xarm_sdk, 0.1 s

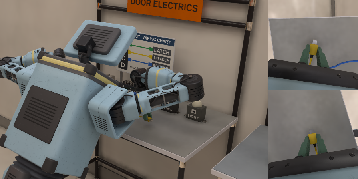R 340 -235 52, -5 -34 -94, -99 13 1, 21. L 347 461 50, 10 33 -94, 96 -28 0, 21. Base. Camera -941 -1091 722, 76 56 -33, 61 -79 5
right.set_servo_cartesian([340.3, -234.5, 51.6, 179.6, -20.2, -97.1])
right.set_gripper_position(161)
left.set_servo_cartesian([347.2, 460.9, 50.0, 179.7, -20.3, 74.0])
left.set_gripper_position(161)
base.move(0.0, 0.0, 0.0)

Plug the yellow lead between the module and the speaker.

right.set_servo_cartesian([359.0, -237.6, 66.6, 179.6, -20.2, -88.1])
right.set_gripper_position(0)
left.set_servo_cartesian([367.9, 421.0, 67.0, 180.2, -20.1, 65.8])
left.set_gripper_position(0)
